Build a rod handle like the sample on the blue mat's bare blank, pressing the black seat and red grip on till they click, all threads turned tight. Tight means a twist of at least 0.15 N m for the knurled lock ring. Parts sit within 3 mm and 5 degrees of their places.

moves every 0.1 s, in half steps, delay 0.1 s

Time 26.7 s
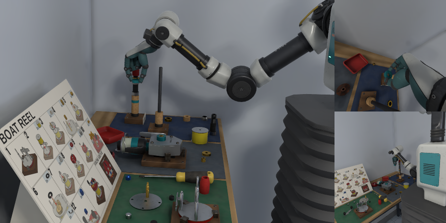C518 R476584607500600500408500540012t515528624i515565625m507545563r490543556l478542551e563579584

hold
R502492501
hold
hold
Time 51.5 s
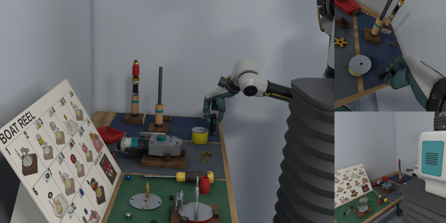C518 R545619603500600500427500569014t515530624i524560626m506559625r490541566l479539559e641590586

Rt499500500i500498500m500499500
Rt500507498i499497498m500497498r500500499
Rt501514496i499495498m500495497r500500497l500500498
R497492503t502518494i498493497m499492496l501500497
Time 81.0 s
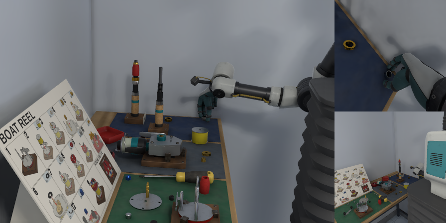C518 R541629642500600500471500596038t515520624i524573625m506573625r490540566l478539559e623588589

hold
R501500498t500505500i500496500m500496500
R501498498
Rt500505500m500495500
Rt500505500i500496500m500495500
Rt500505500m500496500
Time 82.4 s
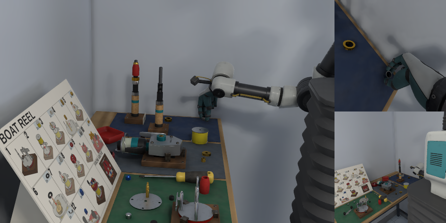C518 R541629643500600500471500596021t515527624i524564625m506563625r490540566l479539559e623588589

R501484498t500508498i500496499m500495499r500500497l501500497
R500476498r500500497
R501474498l500500498
R500474498r500500497l500500498
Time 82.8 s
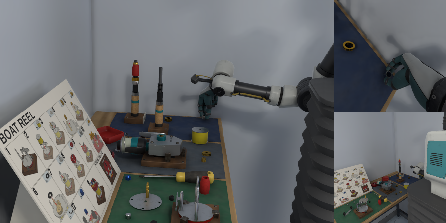C518 R542627642500600500471500596020t515528624i524564625m507562626r490540562l479539555e623588589

R501480498t500509498i499496499m499495498l500500498
Rr500501497l500501498
Rl500501498
hold
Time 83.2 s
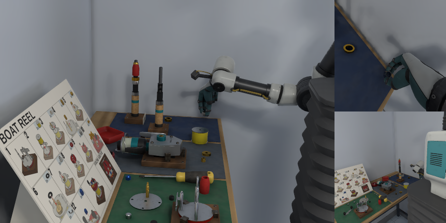C518 R542624642500600500471500596019t515529624i524563625m506562625r490540558l479540553e623588590

Rt500509498m500495498r499501499l500501499
R500494498t500510498i499495499m500494498
R496482493500496500500r500501499l500501499
R492466485500492500500r500501499
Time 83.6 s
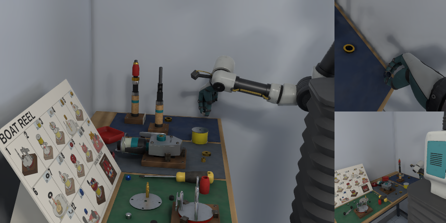C518 R541624642501600500471500596019t515529624i524563625m506562625r490542557l478541551e623588590

R483448473500482500500t500511497r500502499
R474434461500472500500
R462418454500464500500
R455406453500462500500
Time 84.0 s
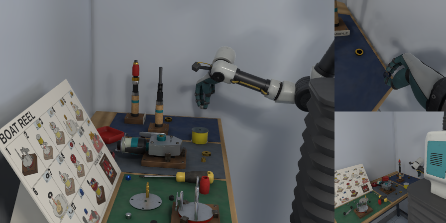C518 R537613637500600500457500591018t515529624i523563625m506562626r490543556l478542551e621588589

R451396463500466500500
R453392470500470500500
R452390481500476500500
R451386487500478500500
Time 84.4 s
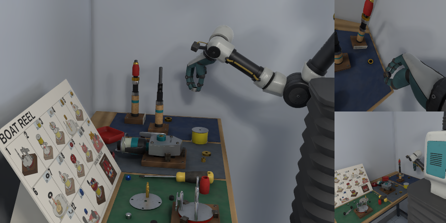C518 R528594630501600500438500579018t515529624i523563625m506562626r490543556l478542551e611584587

R450388490498482500500
R449390486498482500500
R443400477500480500500
R438412466500474502500
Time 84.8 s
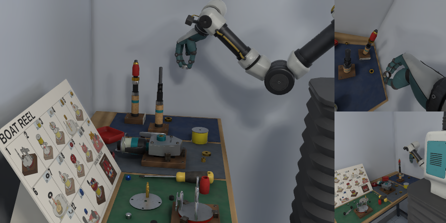C518 R518573628501600499428501570018t515529624i523563625m506562626r490543556l478542551e595574588

R433444447500468502500
R435476430500464502500
R441504422500464500500
R450512424500470500500
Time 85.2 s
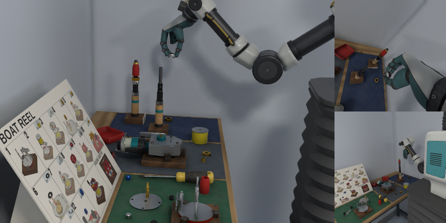C518 R506564619500600500416500555018t515529624i523563625m506562626r490543556l478542551e583565583

R462512439500478500500
R475504459500486502500
R489500480
Rt499510497m500494497
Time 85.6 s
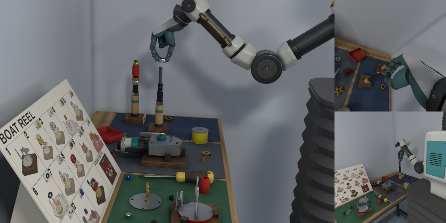C518 R497566607500600500408500540018t515529624i523563625m506562626r490543556l478542551e580563575

R501496498
hold
hold
hold
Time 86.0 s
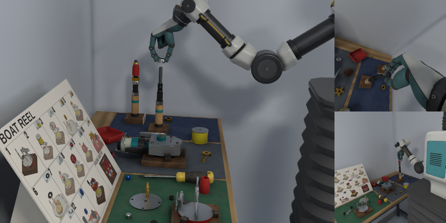C518 R497566607500600500408500540018t514529624i523563625m506562625r490543556l478542551e580563574

hold
R503496497
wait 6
R501504489
R500512482
R500520482
R499522488
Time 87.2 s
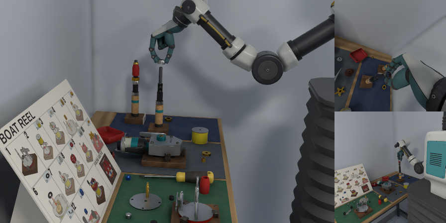C518 R497568605500600500408500540018t514529624i523563625m506562625r490543556l478542551e580564573

R500530494
R501538498
R501548498
R501552498
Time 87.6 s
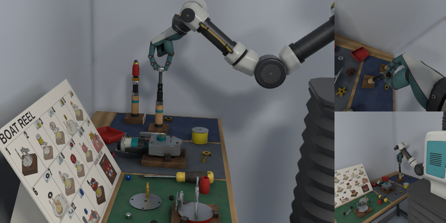C518 R497574604500600500408500540018t514529624i523563625m506562625r490543556l478542551e582567571

R501544498
R501528498
R501514498
R501506496
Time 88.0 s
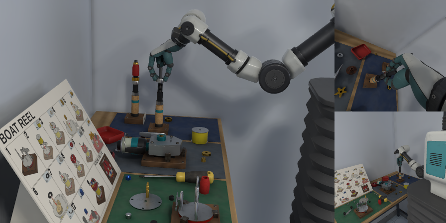C518 R496583604500600500408500540018t514529624i523563625m506562625r490543556l478542551e586570571

R499500496
R500500498t501511497
R500500502
hold
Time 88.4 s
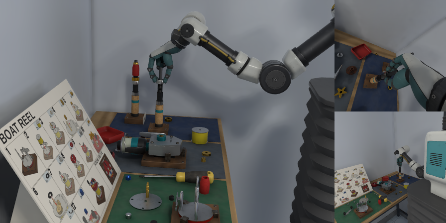C518 R496584604500600500408500540019t514529624i523562625m506562625r490543556l478542551e586570571

R504500501
R506500499
R507502496
R507502494
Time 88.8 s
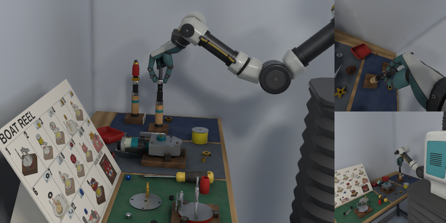C518 R496584604500600500408500540018t514529624i523563625m506562625r490543556l478542551e586570571

R504502493
R500500494
R497498495
R497496497
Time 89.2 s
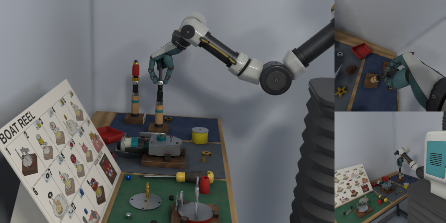C518 R497585604500600500408500540018t514529624i523563625m506561625r490543556l478542551e587571571

R500496500
R502498501
R502500500
R502502500
